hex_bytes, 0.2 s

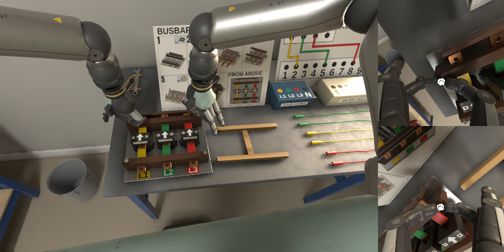R 34 528 395, -1 100 0, 81 1 -59, 11, tips 0 -16 128, 23 84 143, 0 13 131, -23 82 143. L -205 529 370, 0 100 -1, 91 -1 -41, 11, tips 0 15 128, 23 -78 145, 0 -13 130, -23 -84 142. Base. Head -9 56. Camera 592, 0 83 56, 100 0 0

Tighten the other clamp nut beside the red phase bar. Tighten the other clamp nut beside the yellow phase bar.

8088027F880580B26EDDD8007C97FF80081F7E38008417FA8008337E87FB8007F880E7F826EE378008178018008008008007EC808800800800800800800800800
